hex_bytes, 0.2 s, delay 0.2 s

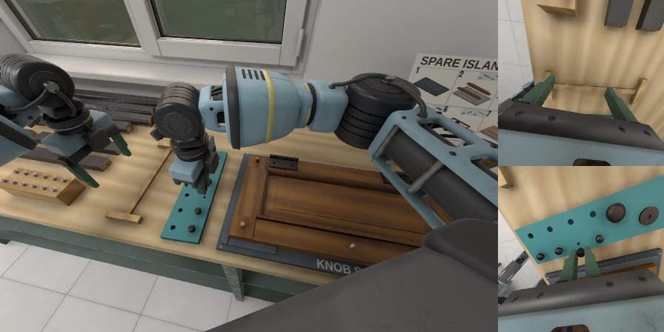R -112 377 267, -1 100 1, 23 0 97, 14. L -339 344 302, 0 100 1, 31 0 95, 95. Base. Head -17 49. Camera 438, 0 75 66, 100 0 0

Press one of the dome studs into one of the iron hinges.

6D09BE7998097FABFEFFF800800800800800800240800800800800800
